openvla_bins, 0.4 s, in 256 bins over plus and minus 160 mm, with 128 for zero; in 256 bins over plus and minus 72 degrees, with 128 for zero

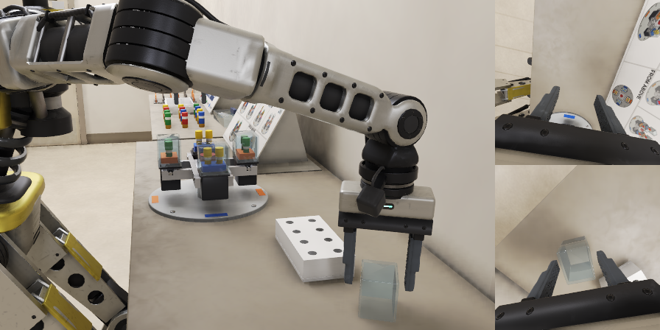R 172 145 647, 0 96 28, -97 -7 23, 65. L -150 -172 1292, 0 96 28, 98 -5 19, 60. Base. Camera 367, 0 -96 -28

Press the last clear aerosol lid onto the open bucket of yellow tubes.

128 135 130 128 128 128 60 128 128 128 128 128 128 140 128 128 128
